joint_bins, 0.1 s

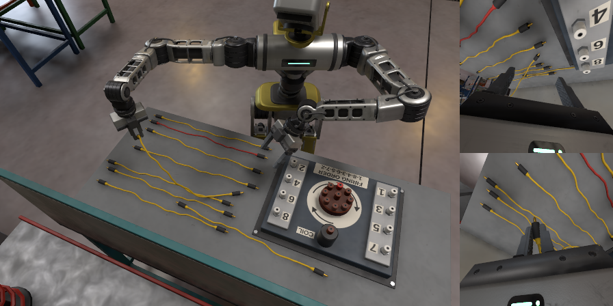R joints 102 97 -92 90 89 -99 -42, 317 -574 217, 2 0 -100, -57 82 -1, 15. L joints 96 19 -102 118 66 -52 46, 365 -89 179, 25 -51 -82, 89 45 0, 84. Torso joints 445. Base. Camera 985 -142 1033, -59 -9 -80, -7 100 -5

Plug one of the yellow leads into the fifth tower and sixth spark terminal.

130 127 134 142 136 128 151 0 128 128 128 128 128 128 128 195 128 128 128 128
